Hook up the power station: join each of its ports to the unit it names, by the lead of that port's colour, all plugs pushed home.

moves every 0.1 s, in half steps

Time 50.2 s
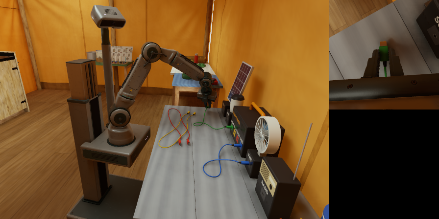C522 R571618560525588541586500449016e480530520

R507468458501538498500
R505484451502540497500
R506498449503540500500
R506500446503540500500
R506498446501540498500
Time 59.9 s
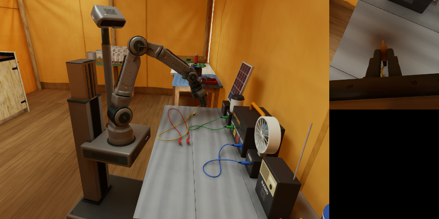C522 R564615556545587519539500408011e463523526

R549498502500540497500
R549500505501540498500
R552506502501540498500
R554514499500538500500
R554522496498532499500
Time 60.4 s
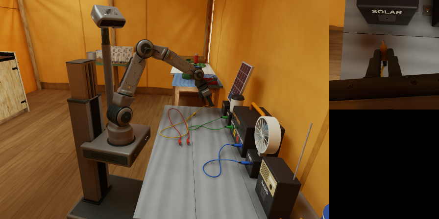C522 R577615556550587502504500400011e471530539

R546526492500522500500
R526518495501512498500
R510506497
hold
hold
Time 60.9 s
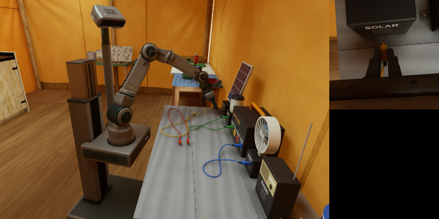C522 R584619556550586495490500400011e476534544

R510498497499500504500
R518498496500500507500
R521500496
R515498497
R513498500
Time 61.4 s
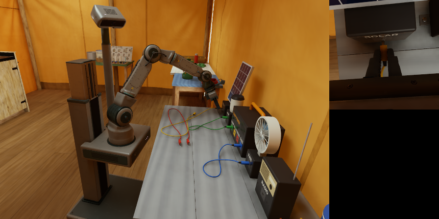C522 R588619555547588495490500400011e480536544

R514500498
R517502498500500497500
R524500495499500494500
R530500497
R534500496500500493500
